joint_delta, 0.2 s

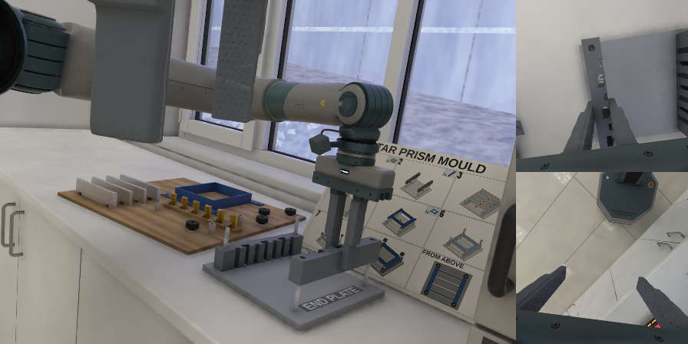R joints 116 38 -85 111 -62 101 -103, 496 -163 347, 0 0 -100, 0 100 0, 128. L joints 81 59 -79 104 -94 94 -80, 586 376 88, 0 0 -100, -82 57 0, 25. Torso joints 739. Base. Camera 575 -384 361, -19 96 -19, 97 21 13

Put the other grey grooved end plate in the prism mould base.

R500501500501500500501500 L479500494499483479499475
